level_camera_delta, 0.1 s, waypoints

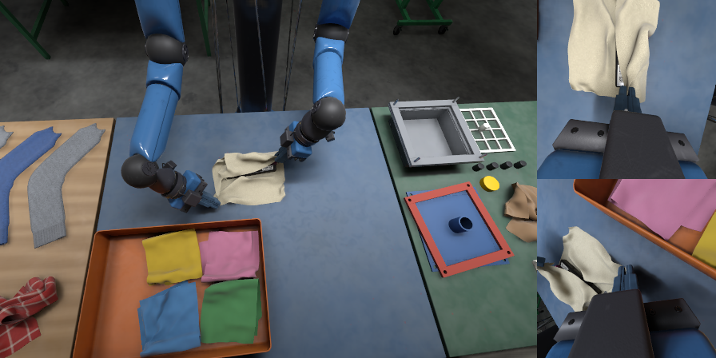R -120 679 206, 61 79 -7, -58 39 -71, 2. L 72 646 343, -40 91 -3, -6 0 100, 3. Base. Camera 704, 5 92 39, 100 -6 0

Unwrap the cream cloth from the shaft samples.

R500500500499500501498 L503489509500500500503 B500500500
